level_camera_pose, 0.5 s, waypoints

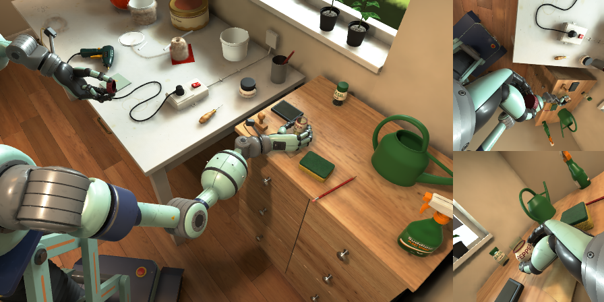R 228 843 769, 59 18 79, 81 -13 -57, 38, tips 15 19 124, 21 72 126, 4 71 125, -12 69 121. L -340 609 720, 99 9 -12, 8 -100 -2, 29, tips 14 -25 124, 24 -69 125, 6 -69 126, -10 -43 55. Camera 1708, -2 78 62, 100 3 0
R557711442559518579581487443038t500500500i500500500m500500500r500500500 L415652430599509488508400498029t500500500i500500500m500500500r500500500

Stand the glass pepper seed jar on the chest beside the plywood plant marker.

R557711442559518579581487443040i500501500m500501500r500501500 L415652430599509488508400498015t502485497i498508498m500509497
